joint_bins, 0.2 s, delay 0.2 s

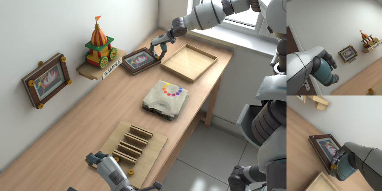R joints 108 60 -115 87 67 -29 36, 793 -427 54, -1 1 -100, 99 14 -1, 15, tips 21 41 152, 33 76 154, 9 77 154. L joints 122 112 -129 129 -81 -20 150, 533 472 247, 75 -15 -64, -63 13 -77, 24, tips 21 -35 153, 30 -80 155, 6 -80 155. Torso joints 489. Base. Camera 115 820 1112, 38 -60 -71, -85 -53 -1

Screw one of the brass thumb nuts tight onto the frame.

120 124 139 134 99 90 193 1 128 128 128 128 128 128 128 128 128 128 128 127 128 128 128 128 52 128 128 128 128 128 128 128 128 128 129 128 128 128
